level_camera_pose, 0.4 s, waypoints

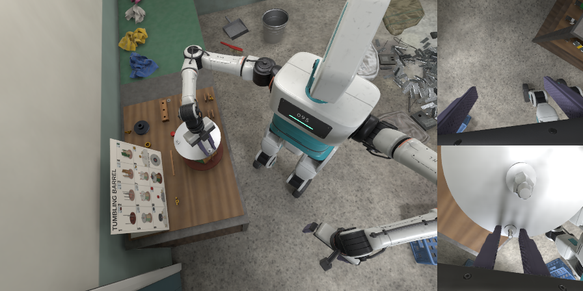R -134 964 399, 18 96 -20, 75 0 67, 34. L 290 923 2, 0 100 0, -76 0 65, 128. Base. Camera 1163, -9 91 40, 100 10 0
R467741350518596480575500567034 L573731250500600500424500565128 B500500500

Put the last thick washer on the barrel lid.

R465720352518597481577499564034
